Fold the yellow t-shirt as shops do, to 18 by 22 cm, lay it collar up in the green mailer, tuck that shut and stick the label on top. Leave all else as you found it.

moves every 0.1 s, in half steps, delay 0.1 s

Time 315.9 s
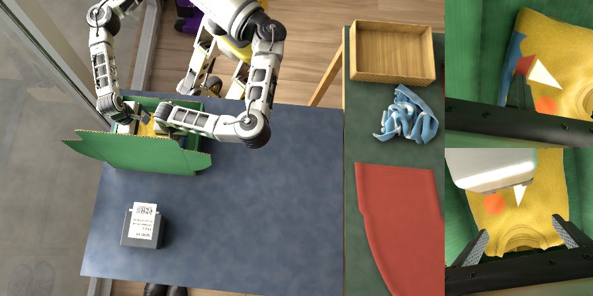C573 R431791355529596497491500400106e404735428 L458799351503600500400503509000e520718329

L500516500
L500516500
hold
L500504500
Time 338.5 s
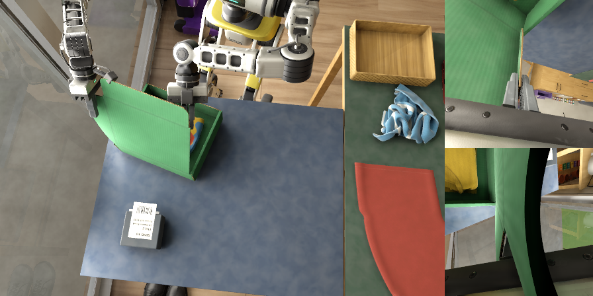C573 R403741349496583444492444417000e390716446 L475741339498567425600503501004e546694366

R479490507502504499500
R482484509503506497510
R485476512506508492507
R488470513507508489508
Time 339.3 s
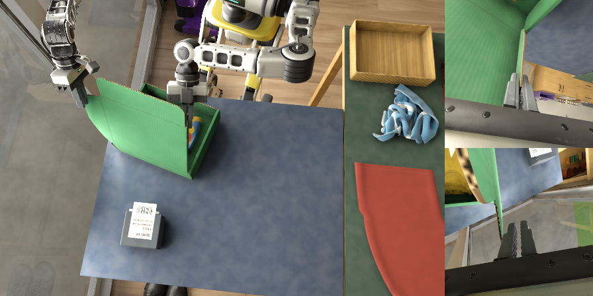C573 R398731354501587451479452415008e390712447 L474740339496567426600504498003e547695366

R502484523509510484500 L499502498
R507488525511512483507
R509490525511512483500
R510492524509510484503
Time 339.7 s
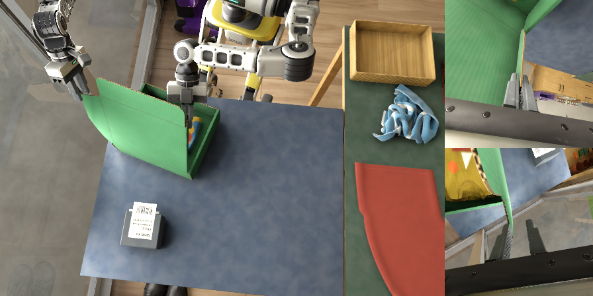C573 R399728359508590457467461414025e390710448 L474740339496567426600504498003e546694366

R511496519508508487500
R508500512506504492500
R504502505503502497500
R501502502
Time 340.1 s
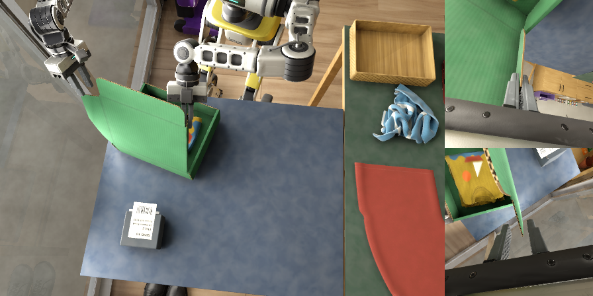C573 R401727363513591461460468414028e390709448 L474740339496567426600504498003e546694366

hold
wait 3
R497500499
hold
hold
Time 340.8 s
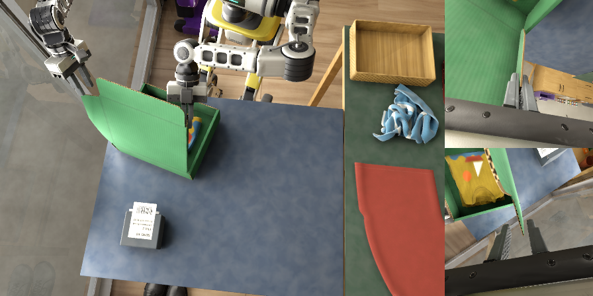C573 R401727363513591461460469414028e390709449 L474740339496567426600504498003e546694366

R499502498
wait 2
R499504498 L502504499499498496500
R501508496500498500500 L504504499
R502514493501496502500 L503506497499498498500
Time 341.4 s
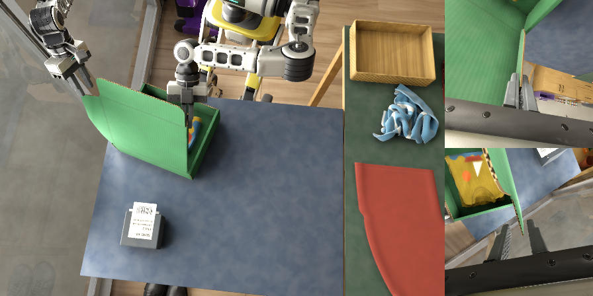C573 R401727362513591461460469414028e390709448 L474741339496567426600505499003e547694366

R501520491501494502497 L505506496
R502524489501494502500 L505506496499498498500
R502526489501496502497 L505506496500498500500
R504528488501496502500 L508508497
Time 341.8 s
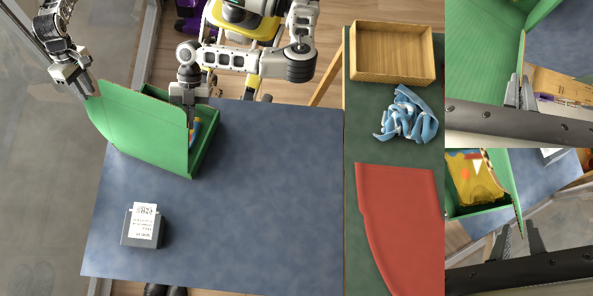C573 R401732360513591462464469412024e390711447 L475741339495568427600506499003e548694366

R504526488 L508508497
R503524490 L505506496
R504522492 L505504496
R502516493 L503504497
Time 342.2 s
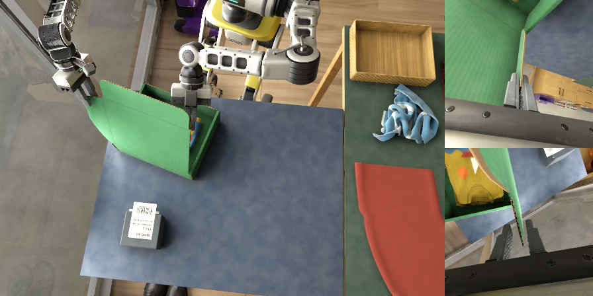C573 R402737358513592462465469412024e390713446 L476743338494568427600508498003e550695365

R502512493500500500497 L503504497
R501506496500500500497 L503504497
hold
hold
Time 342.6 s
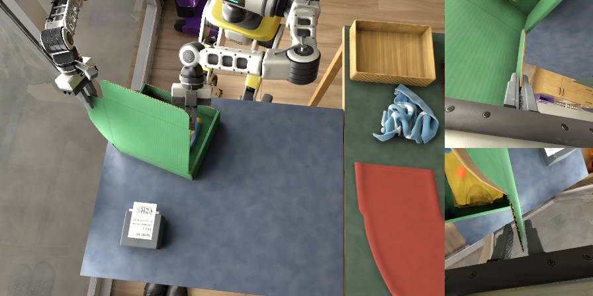C573 R403739357513592462465468412021e390714445 L476743338493568427600508498003e550695365

hold
hold
R500500500500500500479
hold
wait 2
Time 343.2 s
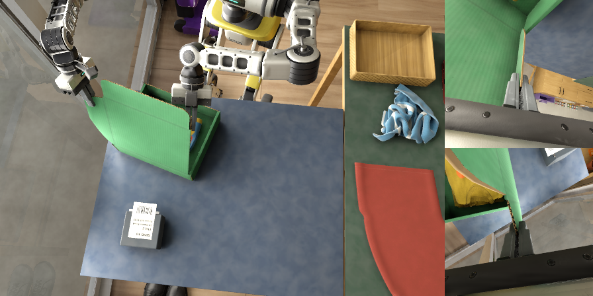C573 R403739357513592462465469412003e390714445 L476743338493567426600508498003e550695365

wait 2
R497502499499504498500
R496502495499508496500 L502502499502496493500
R495502491498512494500 L500500500502494493500
R493504487497516492500 L498500501502494493500
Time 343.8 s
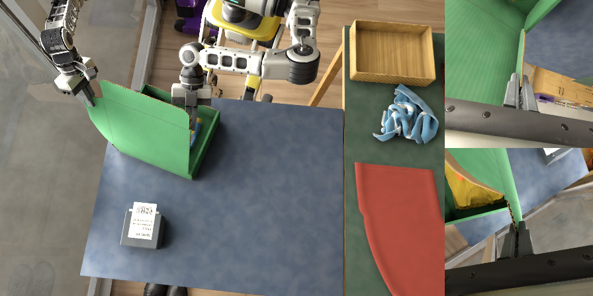C573 R402739357513592462461470413002e390714445 L476743338494568427600507499003e550695365

R493504486499520490500 L497500499504492492500
R494504483499522490500e502494499 L497498499
R495504480499524490500e503494497 L497500499504494492500
R495504480499526490500 L497500499504494492500
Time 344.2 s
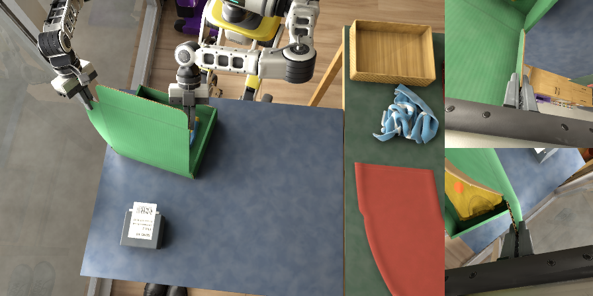C573 R401739354514591460448473419003e391714444 L476742339498569428600505502003e547695366

R495504480500526487500 L497498499506494492500
R497504480500526489500 L497498499506494492500
R499504479499526490500 L497500499504494494500
R498504477499526490500 L497500499502494495500
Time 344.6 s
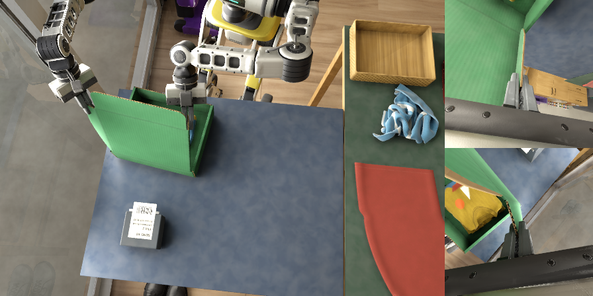C573 R401739351514590459432478430003e392713442 L475741338502571430600503506003e545695366

R500504481499526490500 L496500501504496494500
R502504482499526492500 L498500501504496492500
R504504488499526492500
R506504492497526492500 L500502500502498493500
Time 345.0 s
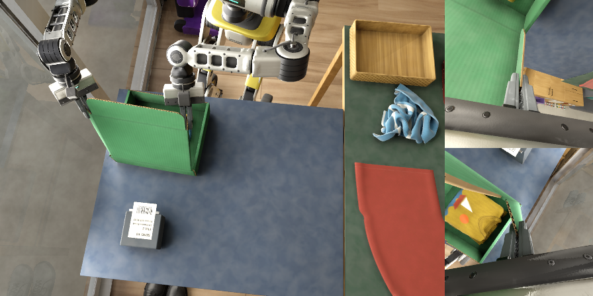C573 R401740347512590457419483443003e394713439 L474741339505572431600502508003e543695367

R506504498497528492500
R508504499497528492500 L502500499502500495500
R509502501498526494500
R509502501498526494500 L503502497502500495500
